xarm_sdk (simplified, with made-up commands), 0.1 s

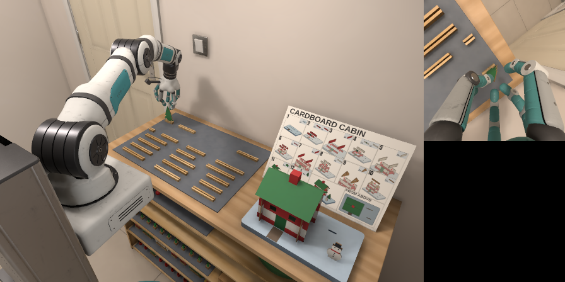R 736 363 929, 1 25 -97, 100 -7 -1, 20, tips 0 -16 147, 41 -13 147, 11 15 146, -11 15 146, -41 -13 147. Base. Camera -161 -499 1577, 67 45 -59, 55 -84 -1
arm.set_servo_cartesian([735.9, 362.5, 928.8, -179.5, -14.6, 85.7])
arm.set_gripper_position(107)
arm.move_thumb(0.0, -16.0, 146.8)
arm.move_index(40.7, -13.3, 146.6)
arm.move_middle(11.0, 15.3, 146.2)
arm.move_ring(-11.0, 15.4, 146.1)
arm.move_little(-40.7, -13.3, 146.6)
base.move(0.0, 0.0, 0.0)

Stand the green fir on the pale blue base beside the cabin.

arm.set_servo_cartesian([738.7, 366.6, 922.4, -179.8, -14.8, 85.7])
arm.set_gripper_position(106)
arm.move_thumb(0.0, -16.6, 147.0)
arm.move_index(40.4, -13.3, 146.5)
arm.move_middle(10.9, 15.2, 146.2)
arm.move_ring(-10.9, 15.3, 146.1)
arm.move_little(-40.4, -13.3, 146.5)
base.move(-0.2, -0.1, 0.0)
